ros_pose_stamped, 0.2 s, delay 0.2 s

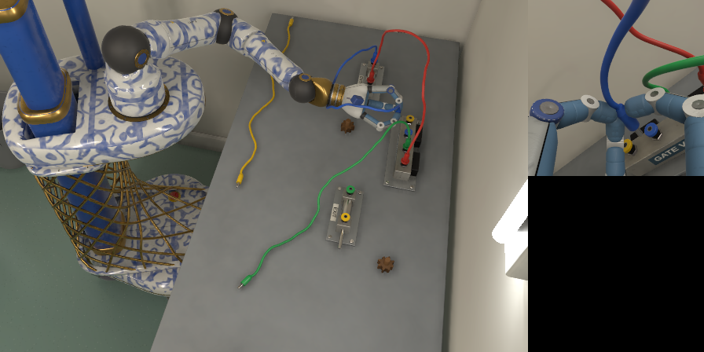R 714 -165 139, 92 -38 -5, -15 -24 -96, 5, tips 0 -7 132, 17 8 131, -5 2 132. Base. Camera 250 -1044 1174, 8 57 -82, 99 -13 0
pose: {position: {x: 0.7137, y: -0.1648, z: 0.1388}, orientation: {x: -0.484, y: 0.538, z: -0.622, w: 0.300}}
gripper: {position: 0.0049}
thumb: {thumb_x: 0.0000, thumb_y: -0.0071, thumb_z: 0.1316}
index: {index_x: 0.0169, index_y: 0.0081, index_z: 0.1311}
middle: {middle_x: -0.0051, middle_y: 0.0020, middle_z: 0.1321}
base: {forward: 0.0000, left: 0.0000, turn_left: 0.000}

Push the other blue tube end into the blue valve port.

pose: {position: {x: 0.7509, y: -0.1698, z: 0.1210}, orientation: {x: -0.515, y: 0.483, z: -0.660, w: 0.257}}
gripper: {position: 0.0000}
thumb: {thumb_x: 0.0000, thumb_y: 0.0057, thumb_z: 0.1210}
index: {index_x: -0.0018, index_y: -0.0010, index_z: 0.1175}
middle: {middle_x: 0.0145, middle_y: -0.0077, middle_z: 0.1142}
base: {forward: 0.0001, left: -0.0001, turn_left: 0.000}
